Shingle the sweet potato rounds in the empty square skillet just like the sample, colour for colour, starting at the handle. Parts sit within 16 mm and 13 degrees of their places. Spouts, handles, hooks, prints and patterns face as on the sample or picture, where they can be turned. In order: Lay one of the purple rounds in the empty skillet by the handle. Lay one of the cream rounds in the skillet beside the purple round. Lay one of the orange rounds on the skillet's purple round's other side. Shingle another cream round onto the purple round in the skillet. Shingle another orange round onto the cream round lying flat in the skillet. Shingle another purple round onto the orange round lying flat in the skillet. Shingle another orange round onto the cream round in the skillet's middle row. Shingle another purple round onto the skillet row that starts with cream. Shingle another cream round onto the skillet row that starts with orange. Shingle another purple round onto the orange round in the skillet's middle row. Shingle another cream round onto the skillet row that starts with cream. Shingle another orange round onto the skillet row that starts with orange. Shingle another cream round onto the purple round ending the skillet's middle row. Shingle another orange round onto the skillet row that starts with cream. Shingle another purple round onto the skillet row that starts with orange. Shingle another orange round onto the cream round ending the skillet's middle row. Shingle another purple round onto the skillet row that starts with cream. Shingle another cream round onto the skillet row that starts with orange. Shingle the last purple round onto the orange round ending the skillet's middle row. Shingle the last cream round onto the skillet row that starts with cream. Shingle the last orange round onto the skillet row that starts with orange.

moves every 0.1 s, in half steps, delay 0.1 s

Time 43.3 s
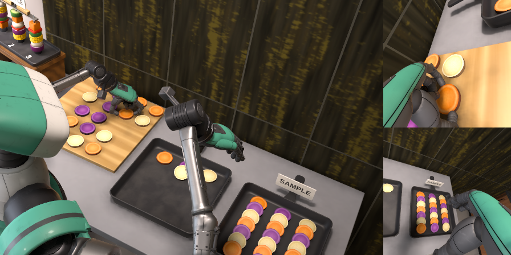C544 R536723455500600499585501553096t515488623i521606624m504606625r487607622l472604602e528715368 L475818592501600500401501486033t515486612i515421613m506456573r490460565l479461558e388772537

L499500498m500500497r500500497l501500497
L501484497t500493499i500506499m500500497
L507468492m500500497r500500497l500500498
L511462486
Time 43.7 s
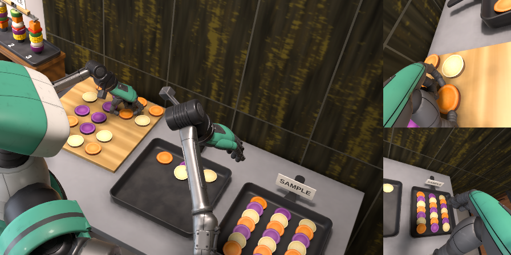C544 R536723456500600499585501553096t515488623i521606624m504606625r487607622l472604602e528715368 L475818592500600500401500486031t515485611i516422612m506456569r490460561l479461555e388772538

L507476488i501506498m500500497r500499497l500499498
L503490496
Lt501495499m500500497
Lm500499498r499499499l500499499
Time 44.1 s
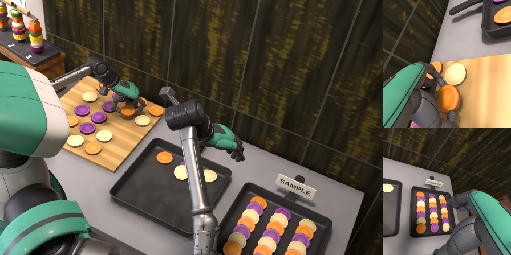C544 R536723455500600499585501553096t515488623i521606624m504606625r487607622l472604602e527715368 L477812590500600500401500486030t515484611i515423612m506456565r491460558l479460552e388771538

L503498496
L515490484
L527482469502500499500m500500499r500499499l500499499
L544480452504502498500
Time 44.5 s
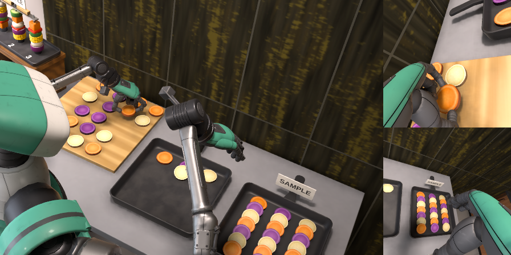C544 R536723456500600499585501553096t515488623i521606624m504606625r487607622l472604602e528715368 L479811589500600500401500486031t516484611i515423612m506455563r490459557l479459552e388771538

L556484437504504498500
L564490429505506497500
L568496425506508495500
L569498422506508495500
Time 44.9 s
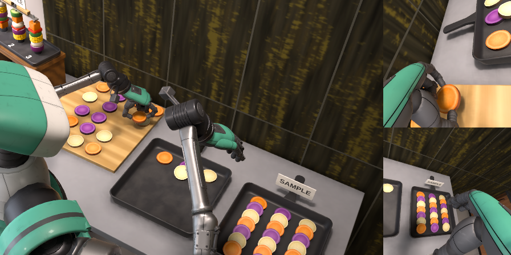C544 R536723456500600499585501553096t515488623i521606624m504606625r487607622l472604602e527715368 L490808577501600503401502488030t516484611i515423612m506455563r490458556l478458551e392774537

L570498424505508496500
L570498424505508496500
L571498422506506495500
L569498422507506497500
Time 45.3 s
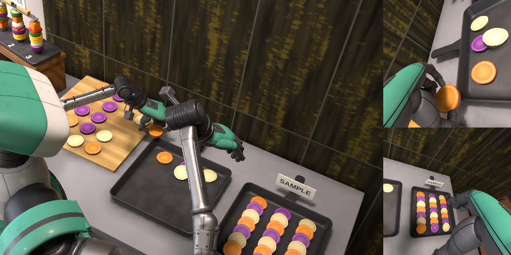C544 R536723456500600499585501553096t515488623i521606624m504606625r487607622l472604602e528715368 L505808560505600507400505495030t516484611i515423611m506455563r490458556l478458551e401778534

L570498424507508497500
L570498424506508495500
L570500424506508495500
L570500424506508495500
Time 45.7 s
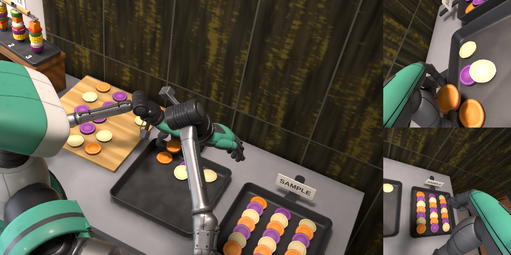C544 R536723456500600499585501553096t515488623i521606624m504606625r487607622l472604602e528715368 L521807543508599512400508500030t516484611i515423611m506455563r490458556l478458551e412781529

L570500424506508495500
L566508426506508495500
L562520430506506495500
L551534444506506495500
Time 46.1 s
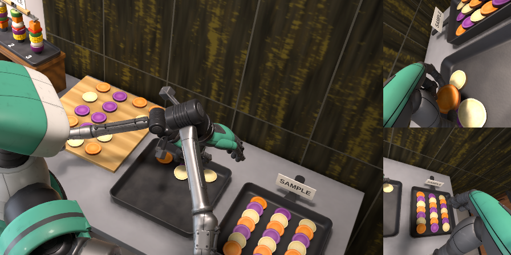C544 R536723456500600499585501553096t515488623i521606624m504606625r487607622l472604602e528715368 L536808527512598516401511507030t516484611i515423611m506455563r490458556l478458551e425782522

L535542461506508495500
L516540479505506497500
L505532493504504498500
L502520499
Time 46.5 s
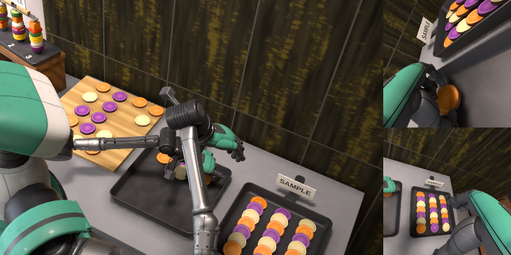C544 R536723456500600499585501553096t515488623i521606624m504606625r487607622l472604602e528715368 L545816518515597520402513512030t516484611i515423611m506455563r490458556l478458551e431783517

L500510500
hold
hold
Lt500497499i501502499
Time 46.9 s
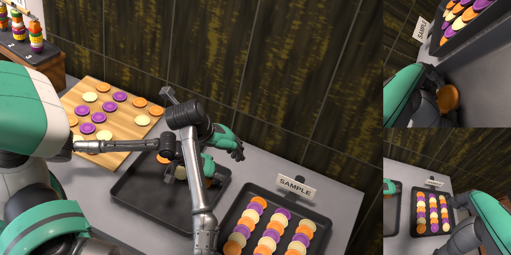C544 R536723456500600499585501553096t515488623i521606624m504606625r487607622l472604602e527715368 L545819518516597520402513513030t516484611i515423611m506455563r490458556l478458551e430783516

L498498501t500500501i500501500
Lt500501502i500499502
L500496500t500502504i500499504
L499494498i500498505
L499492498t499502505i500498505
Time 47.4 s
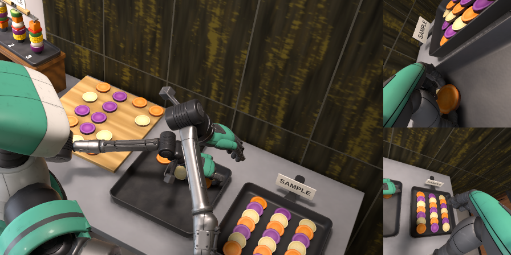C544 R536723456500600499585501553096t515488623i521606624m504606625r487607622l472604602e528715368 L545819518516597520402513513033t515486613i515421614m506455563r490458556l478458551e430783516

L497494499t500501503
L497490499t500502502i500499502m500501502r500501502l500501501
L497480499t500503500i499498500m500501505r500501504l500502504
L495468504t500503500i500498500m500500506r500501504l500501503
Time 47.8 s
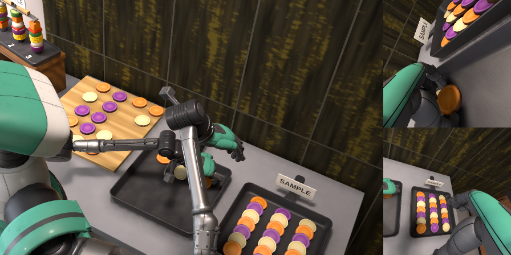C544 R536723456500600499585501553096t515488623i521606624m504606625r487607622l472604602e527715368 L544817518516597520402513513036t515488617i515419619m506456563r490458557l478458551e430783516

L482456518498502501500i500497500m500500506l501502503
L465450534497504504500t500502500m500500506r500500502l501501504
L445460555495504504500i500498500r500500502
L429474570494504505500m500500503r500500502l500500503
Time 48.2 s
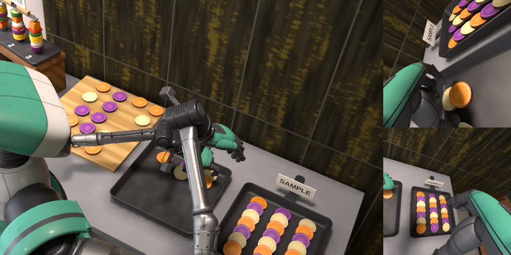C544 R536723456500600499585501553096t515488623i521606624m504606625r487607622l472604602e528715368 L541809521515597519402513514040t515491617i515416619m506456571r490459561l479461556e428782521

L419488577494504505500m500500502r500500502
L420496578495506504500r500500502l500500502
L420500578496506506500r500500502
L420500578495504507500r500500502
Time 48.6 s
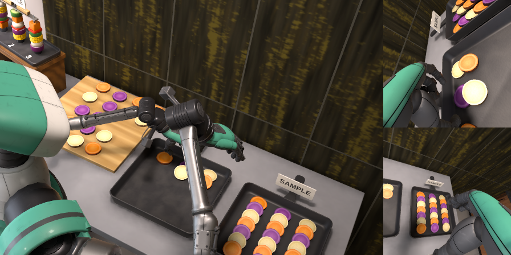C544 R536723456500600499585501553096t515488623i521606624m504606625r487607622l472604602e527715368 L524805537513598515402510517041t515492617i515415619m506456574r490459564l478461559e414780530

L420500578494504505500
L420500578494504505500
L421500580494504505500e449480518
L423500579495504507500
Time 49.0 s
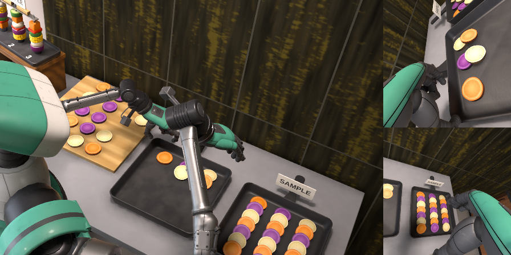C544 R536723456500600499585501553096t515488623i521606624m504606625r487607622l472604602e528715368 L507805554510599511402508520042t515492617i515415619m506456574r490459566l478461560e400775536

L422500577496504506500
L422500577495504504500
L420500578494504505500
L420500578495504507500
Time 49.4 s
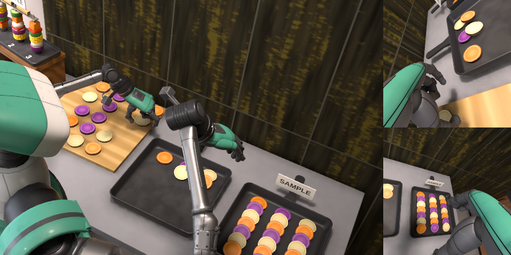C544 R536723456500600499585501553096t515488623i521606624m504606625r487607622l472604602e527715368 L490805571507600507403505523042t515492617i515415619m506456574r490459566l478461560e390770540

L422500577496504506500
L422502577495504504500
L427506575495506504500
L435510567496504506500
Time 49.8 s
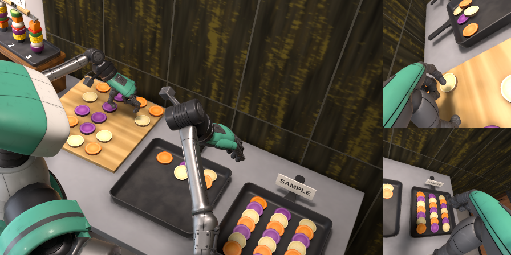C544 R536723456500600499585501553096t515488623i521606624m504606625r487607622l472604602e527715368 L472806588503600503403503526042t515492617i515415619m506456574r490459566l478461560e385765542

L451520550496504506500
L467528533497502504500
L485520516
hold
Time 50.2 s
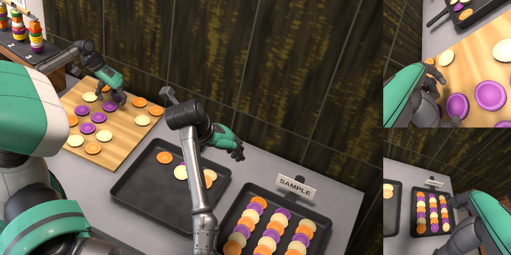C544 R536723456500600499585501553096t515488623i521606624m504606625r487607622l472604602e527715368 L461810599501600500404501528042t515492617i515415619m506456574r490459566l478461560e388763544

hold
hold
L499520498
L499540498t500498497i500502496
